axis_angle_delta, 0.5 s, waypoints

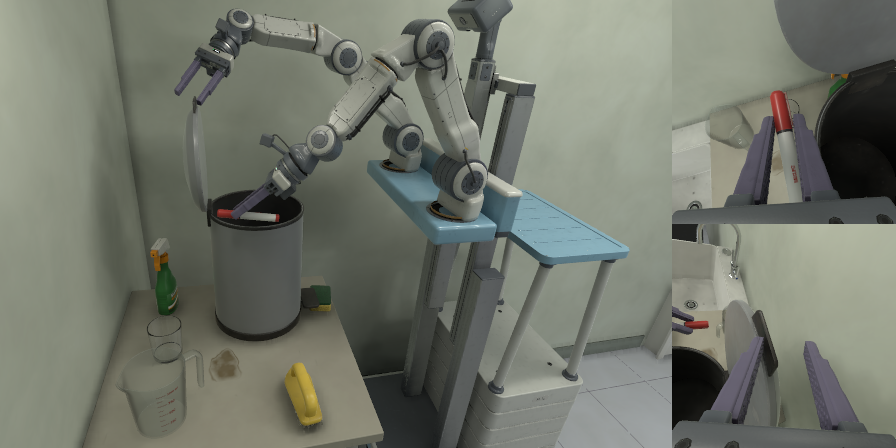R 914 28 623, 49 64 -59, 87 -38 32, 43. L 821 197 402, 75 -10 -65, -19 -98 -7, 19. Camera 839 1065 792, -25 -87 -43, -97 24 6

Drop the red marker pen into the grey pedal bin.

right position: -4.2 -4.1 3.0; rotation: 0.48 0.66 -0.58 12.6; gripper: 8.0
left position: -1.2 -9.1 -0.2; rotation: -0.24 0.21 -0.95 7.2; gripper: 0.0
